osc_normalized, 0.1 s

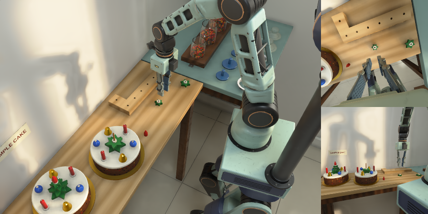R 385 -135 117, 0 1 -100, -30 -95 -1, 24. Camera 130 708 1018, 20 -63 -75, -95 -31 1

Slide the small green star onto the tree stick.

[-0.045, -0.131, -0.048, -0.001, -0.002, -0.031, 0.66]
